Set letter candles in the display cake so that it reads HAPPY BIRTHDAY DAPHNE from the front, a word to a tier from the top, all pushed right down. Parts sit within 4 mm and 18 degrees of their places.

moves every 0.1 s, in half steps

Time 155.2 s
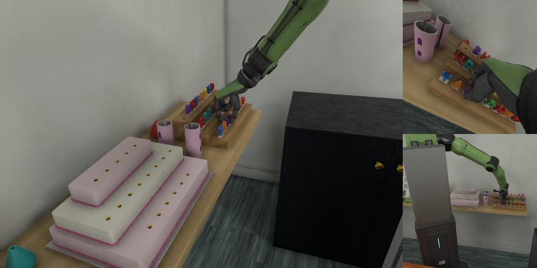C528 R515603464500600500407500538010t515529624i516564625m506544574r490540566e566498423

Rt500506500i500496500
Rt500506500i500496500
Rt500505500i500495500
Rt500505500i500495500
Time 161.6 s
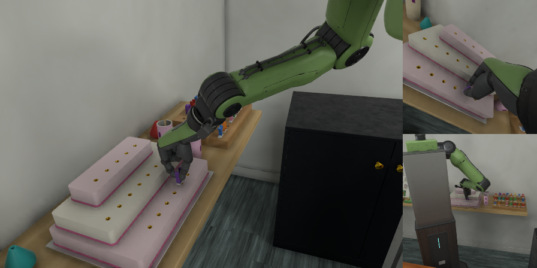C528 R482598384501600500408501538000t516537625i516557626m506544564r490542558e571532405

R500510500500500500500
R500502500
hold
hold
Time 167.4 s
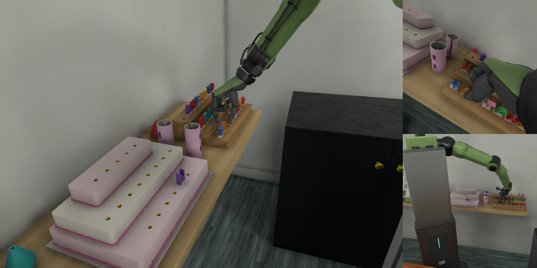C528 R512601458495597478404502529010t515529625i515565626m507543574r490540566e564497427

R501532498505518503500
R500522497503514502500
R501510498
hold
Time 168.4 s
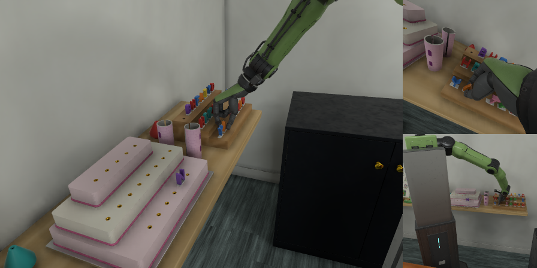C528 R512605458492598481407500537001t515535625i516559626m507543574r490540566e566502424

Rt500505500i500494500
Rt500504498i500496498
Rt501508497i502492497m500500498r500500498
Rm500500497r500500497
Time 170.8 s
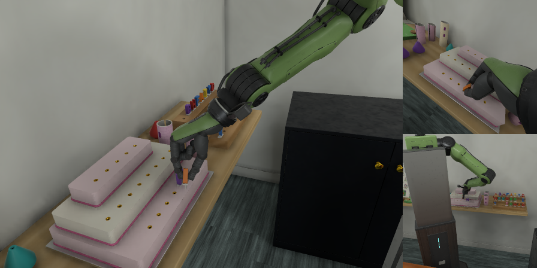C528 R485590373486597479402490520000t515536624i516557626m507544565r490542558e578519409

R430470436502536490500
R442476450500526486500
R462484466499516487500
R483492486499508494500
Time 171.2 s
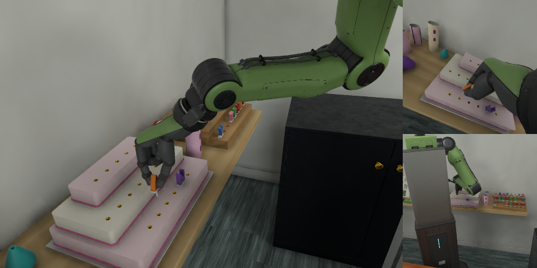C528 R473584361490598482408498540000t515536624i516557626m507544565r490542558e570538388

hold
hold
R502500501500500500500
hold
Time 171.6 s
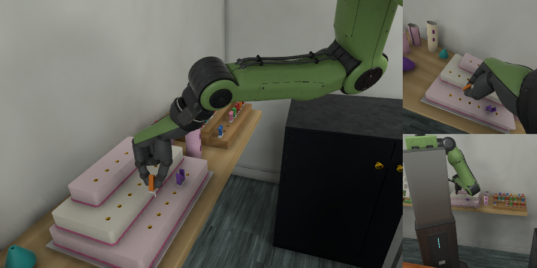C528 R473584361491598482409499541000t515536624i516557626m507544565r490542558e569539387

hold
hold
hold
hold
hold
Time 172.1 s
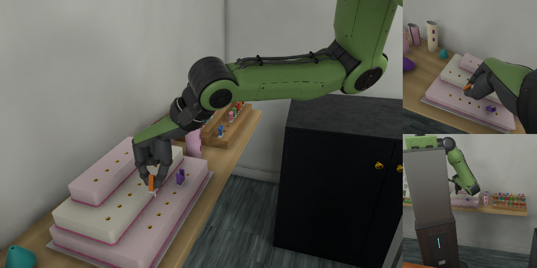C528 R473584361491598482409499541000t515536624i516557626m507544565r490542558e569539387

hold
R501522498498500499500
R503544500497500498500
R503544500
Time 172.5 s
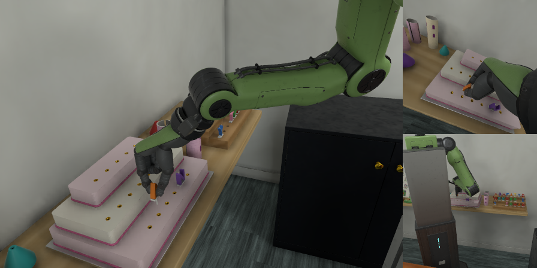C528 R473590361492598481409500541000t515536624i516557626m507544565r490542558e570539385

R500536500498498499500
R500530500
R500524500
R500520500500498500500
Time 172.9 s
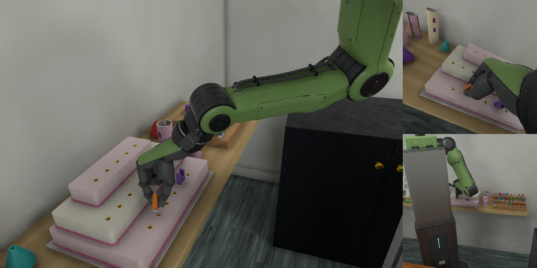C528 R473596361493598480408501540000t515536624i516557626m507544565r490542558e570540383

R500520500
R500520500
R500518500
R500512500
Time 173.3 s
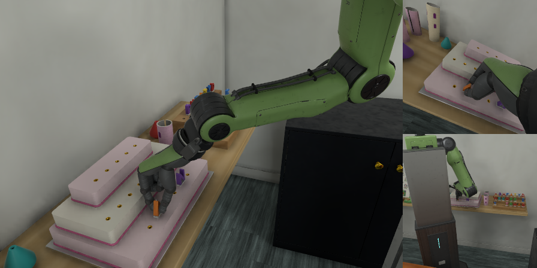C528 R473600361493598480408501539000t515536624i516557626m507544565r490542558e570541381

R500504500500500500500
hold
hold
Rt502506498i501494498
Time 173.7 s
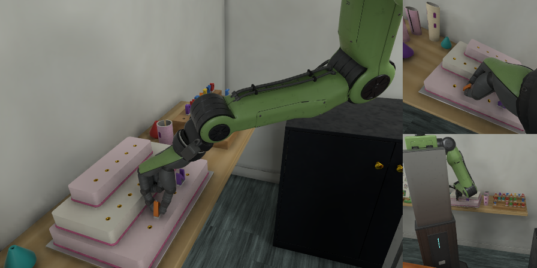C528 R473600361493598480408501539000t515536624i516556626m507544565r490542558e570541381

R500498500t500502499i500498499
Rt500499500i500501500
R500496500t500498500i500502500
Rt500497500i500503500
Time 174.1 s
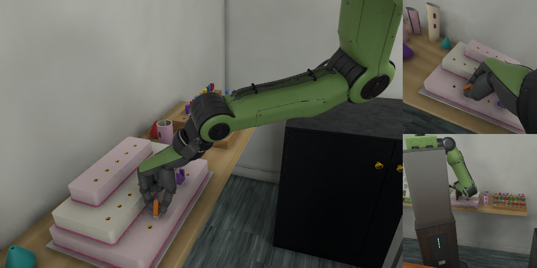C528 R473600361493598480408501539002t515534625i516558626m507544565r490542558e570541382

R501494498t500496500i499504500
R501476498500502500500t500495500i499507500m500499503r500499504
R505456503i499505500m500498504r500499506
R530454526501498506500m500499507r500499506
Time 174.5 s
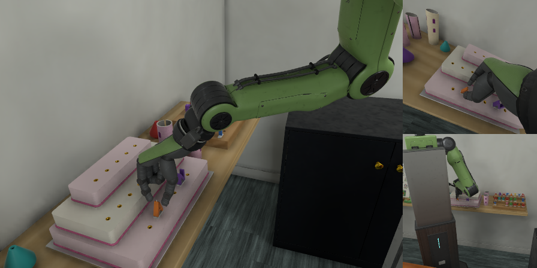C528 R474595361492598480408501540009t515529624i515564626m507543567r490541561e571540384

R557468552500492510500r500500504
R579496572498482510500m499501504
R585524584494474505500r500500502
R582540596490472498500m500501502
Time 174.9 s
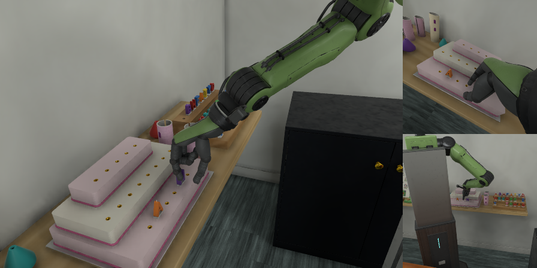C528 R489593376489597477404496528011t515529624i515565626m506543573r490541565e579518409

R576542604489472492500
R568536609487476491500m500500501
R563528615487482491500
R560518620489488492500
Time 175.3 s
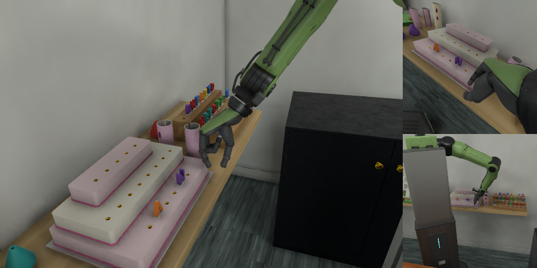C528 R506602403501594466401504510011t515529624i515565626m506544574r490540566e572498425

R555506624491492491500
R545496627
R537488628501500496500
R533480628504502498500
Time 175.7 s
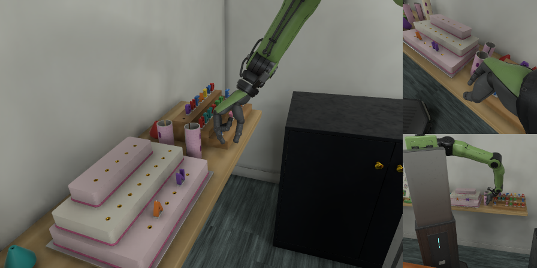C528 R514601428505593464401509507011t515529624i515565626m506544574r490540566e567492428

R529470626508502499500
R525464625513502499500
R523460624517504500500
R522456623519506501500
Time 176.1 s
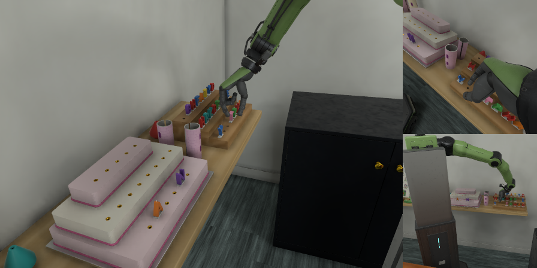C528 R520592460505596473401508511011t515529624i515565626m506544574r490540566e563490430

R521452620523508502500
R520450614525510503500
R520450604525512503500
R516458582522510503500
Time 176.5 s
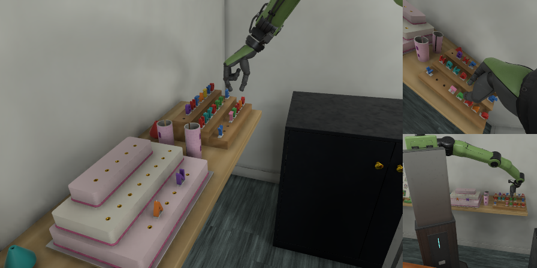C528 R524581484501599490402503519011t515529624i515565626m506544574r490540566e559491430

R512468560518508503500
R508484530
R501496508
hold
hold
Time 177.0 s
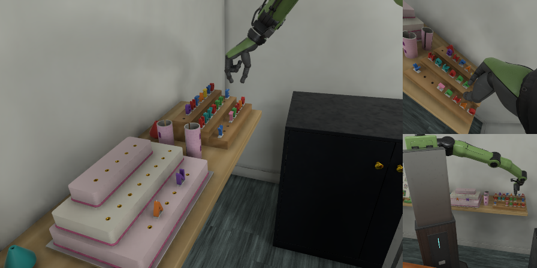C528 R525578490500600496402501522011t515529624i515565626m506544574r490540566e558492430

hold
R500510500e500510500
R500526500e500526500
R500540500e500540500
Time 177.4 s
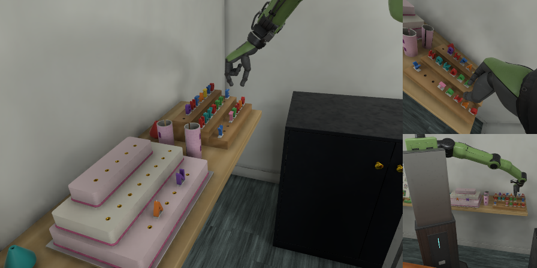C528 R525582490500600496402501522011t515529624i515565626m506544574r490540566e558495430

R499548502e501546498
R500554500e501548498
R500550500e501546498
R500538503e500542500
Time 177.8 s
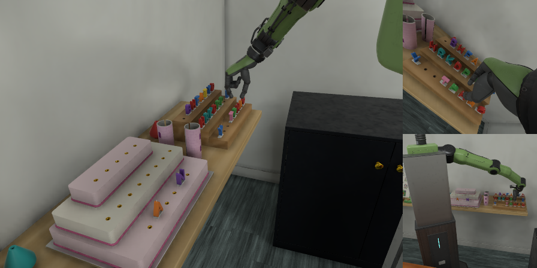C528 R525593490500600496402501522011t515529624i515565626m506544574r490540566e558505430

R500522503e497526500
R500508500500500500500
hold
hold
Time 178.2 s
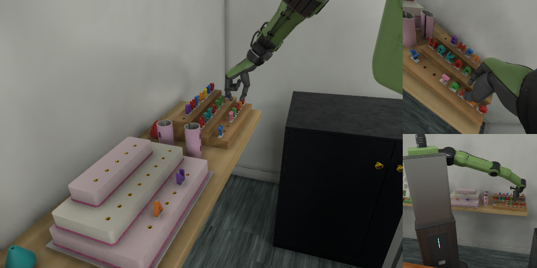C528 R525595490500600496402501522011t515529624i515565626m506544574r490540566e558509430

hold
hold
R500512500503504500500
R501524498503510500500
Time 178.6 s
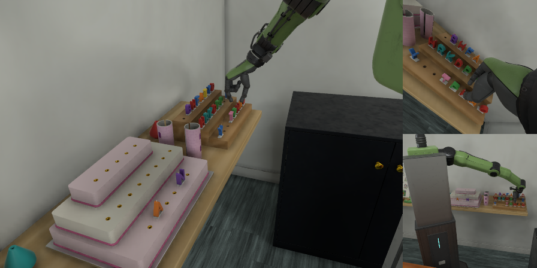C528 R525597490500600497403501524011t515529624i515565626m506544574r490540566e558509430

R501532498503516500500
R498534499504518501500
R498530499504514501500
R501522498503512500500
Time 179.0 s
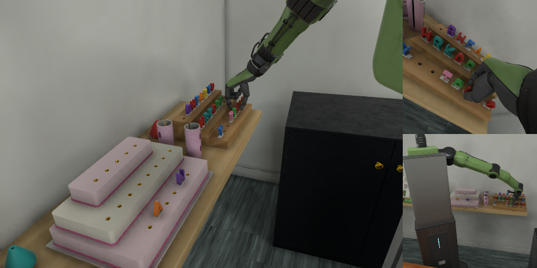C528 R525603490500600499406500535011t515529624i515565626m506544574r490540566e560512428

R500512500
hold
hold
hold
Rt500505500i500493500
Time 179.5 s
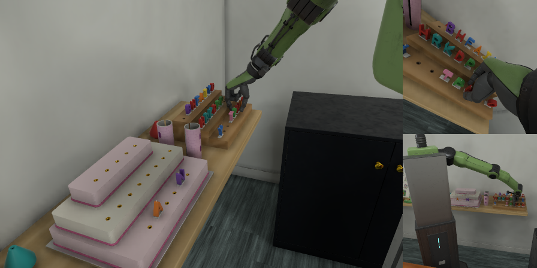C528 R525604490500600499407500537011t515529624i515565626m506544574r490540566e561513428

hold
Rt500505500i501493500
Rt500505500i501493500
Rt500505500i501493500
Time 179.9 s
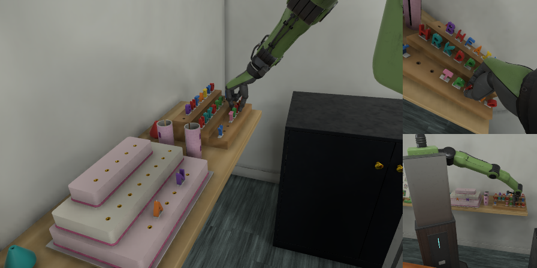C528 R525604490500600500407500537001t515535625i516557627m506544574r490540566e561513428

Rt500501500i501496499
Rt500505498i501492497m500500499r500500499
Rt501509497i501492497m500500497r500500497
R502494501500496500500t502511496i501495497
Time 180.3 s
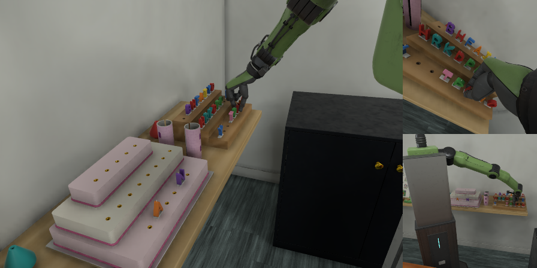C528 R525604490500600499407500536001t515532625i516553626m506544572r490541564e560513428

R502480501497492500500t502510497i501496498m500500497r500500497
R502460501496484499500m500500497r500500497
R502440501493476500500
R492428490488468504500i501492497m500500497r500500497
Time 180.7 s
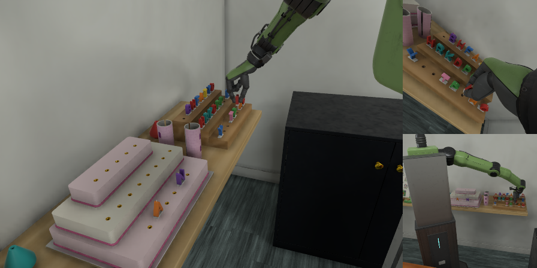C528 R525594490500600495403501522000t515535624i516555626m506544569r490541561e559509429

R477422474481464506500
R456434447474462509500m500500497r500501498
R434454420468464511500
R421468403464466514500
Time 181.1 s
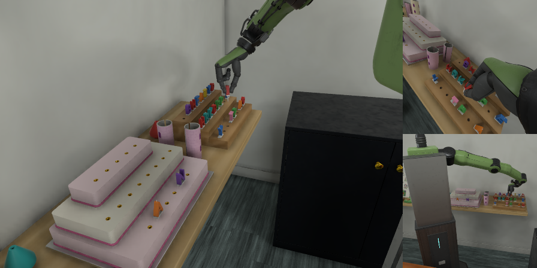C528 R514582477497597474400496495000t515535624i516555626m506544566r490541559e553504431

R416474397464470514500m500501498r500501499
R416480397466472513500
R416482397471474514500
R413482398474478513500
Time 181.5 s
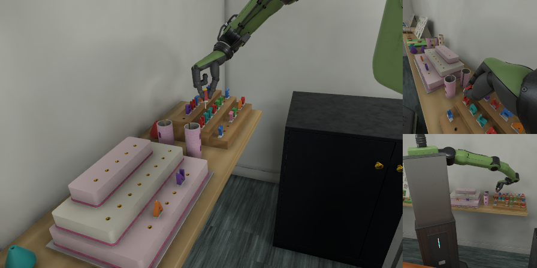C528 R498578456496589454404485478000t515535624i516555626m506545564r490542558e548501432

R412486399478484511500
R407492403485490511500
R399498410495498511500
R392506427509508511500
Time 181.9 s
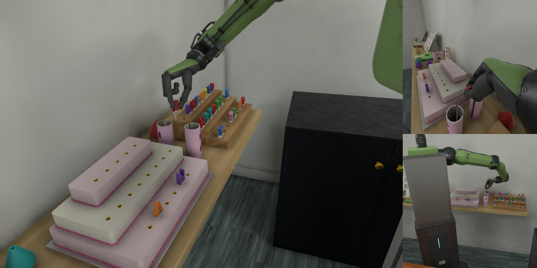C528 R475576432493583444407474473000t515535624i516555626m506545564r490542558e543500432

R387518448525520510500
R395528473538526509500
R416532495548528509500
R438530505550526506500
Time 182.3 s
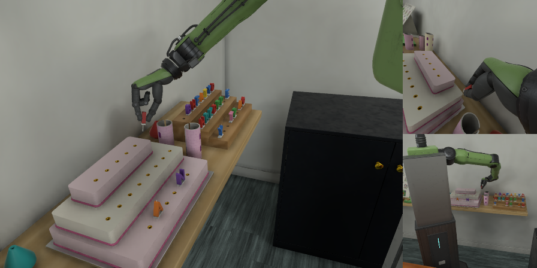C528 R455582428480594472405474482000t516535624i516555626m506545564r490542558e540498432

R456524503548524504500
R470518494544522504500
R480508483539520503500
R488502475535518502500
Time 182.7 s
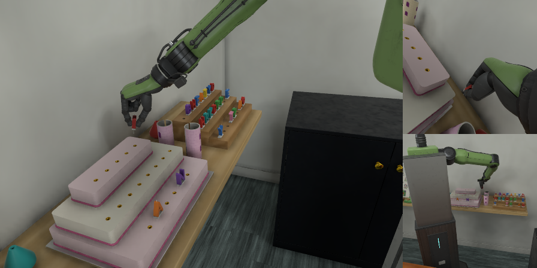C528 R449585428476597502404477488000t516535624i516555626m506545564r490542558e540498432

R495494465533518501500
R505482447530520499500
R518468429527522500500
R532458413519526501500
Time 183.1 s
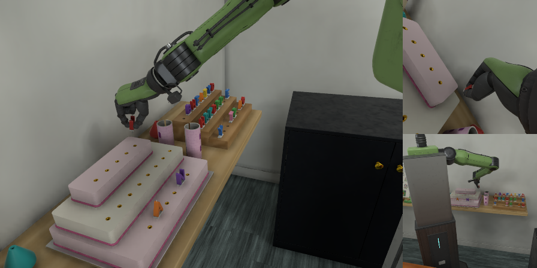C528 R450581417478594527403478497000t516535624i516555626m506545564r490542558e542502432

R547456398507528500500
R560468393493528500500
R570490393478530497500
R573516400469530493500
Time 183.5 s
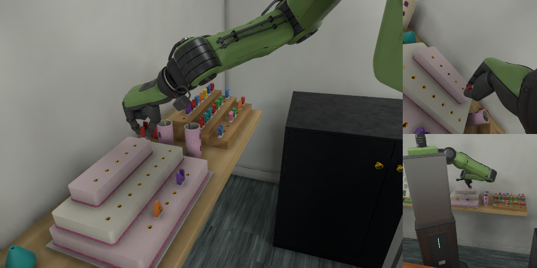C528 R465575392486596524405480522000t516535624i516555626m506545564r490542558e551522424

R571536408464532489500
R562542426468528487500
R547538443475522487500
R531526463484514491500
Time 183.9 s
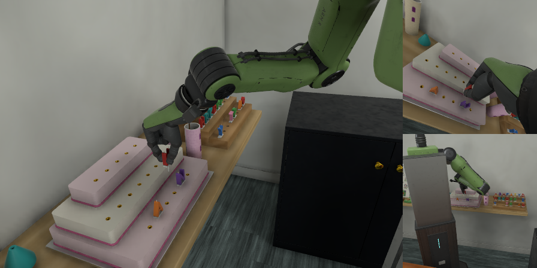C528 R477582378496600506409494542000t516535624i516555626m506545564r490542558e562543407

R514512483492506497500
R503504495
hold
hold
hold
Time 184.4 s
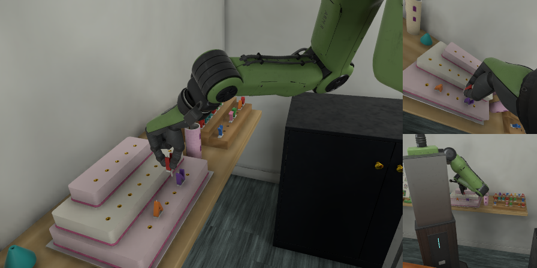C528 R478583376498600503410497544000t516535624i516555626m506545564r490542558e564545405

R500522500498496499500
R502544501498490499500
R502546501498490499500
R502538501498494499500
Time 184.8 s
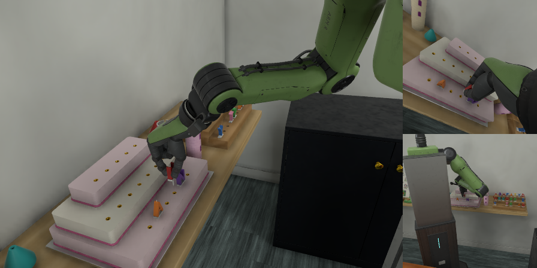C528 R479590376499600502408498539000t516535624i516555626m506545564r490542558e566545403

R500528500497496500500
R501524498497496500500
R500522500498496499500
R500520500
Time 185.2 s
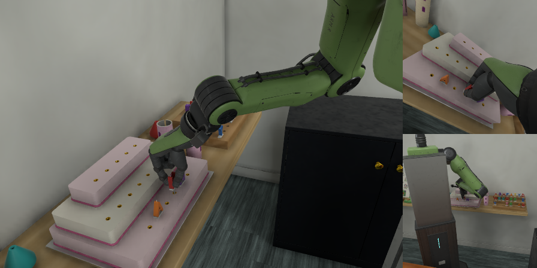C528 R479596376499600500407499537000t516535624i516555626m506545564r490542558e568546402

R500520500500496500500
R500520500
hold
R500502500500500500500
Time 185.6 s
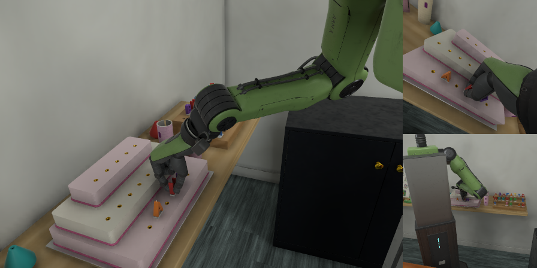C528 R479600376500600500406500535000t516535624i516555626m506545564r490542558e569547400

R500500500
hold
Rt500506498i501495498
Rt500502500i500498500
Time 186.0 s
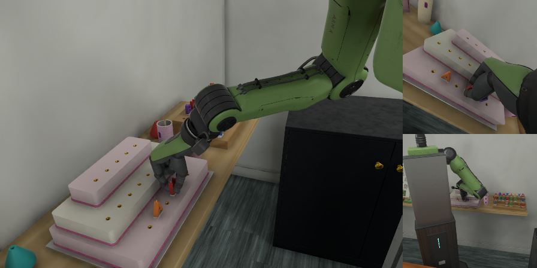C528 R479600376500600500406500535000t516535624i516555626m506545564r490542558e569547400

R500498500t500499500i500501500
R500496500t500498500i500502500
Rt501497500i500503500
R501498498t500496500i499504500
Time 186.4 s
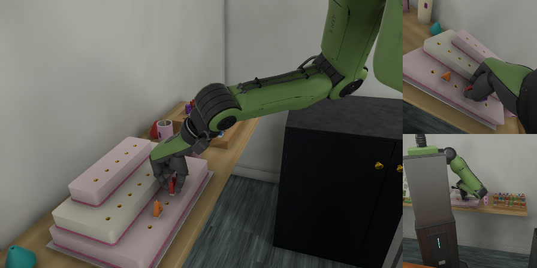C528 R479600376499600500406499535004t515532624i516558626m506545564r490542558e569547400

R501494498t500495500i499507500m500501503r500499504
R500476500502504501500t499498500m500499507r500499505
R500456503503508502500r500498506
R507440522511510498500m500500503r500499504
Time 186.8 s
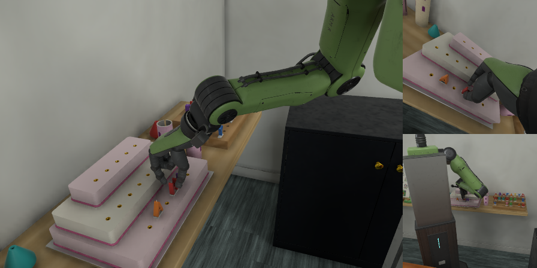C528 R479594376499600501407499537010t515529624i515564626m506544570r490541563e568545403

R514434546522512493500m500500502r500499503
R523452579532510489500m500500502
R529474606541508483500r500500501
R531490619545506478500i500500499m500500502
